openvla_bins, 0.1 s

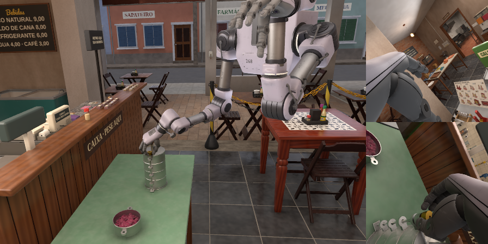R -169 160 1378, -7 82 57, -94 13 -31, 21, tips 19 33 123, 22 65 124, 5 73 125, -12 41 58, -27 39 53. L 151 -189 598, -38 92 -12, 64 35 68, 96, tips 15 12 123, 26 -105 124, 5 -106 125, -16 -106 122, -40 -102 103. Base. Camera 1601, -3 -95 -31

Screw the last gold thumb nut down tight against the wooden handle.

128 128 128 128 128 128 92 128 129 128 128 128 128 128 127 128 128 128 130 128 128 130 128 128 128 128 128 128 255 128 128 128 128 128 128 128 128 128 128 128 128 128 128 128 128 128 128
